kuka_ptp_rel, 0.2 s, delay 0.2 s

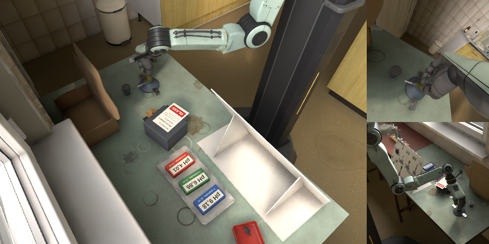R joints 12 6 96 -37 -95 75, 506 -211 84, 0 0 -100, -6 -100 0, 21, tips 20 36 148, 31 76 150, 7 75 149, -14 51 67. Torso joints 732. Camera 782 594 855, -29 -52 -80, -87 49 0

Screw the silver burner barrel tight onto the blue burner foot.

PTP_REL {A1 0.10, A2 2.08, A3 -2.70, A4 0.58, A5 -3.42, A6 5.51}
GRIP(5.3)
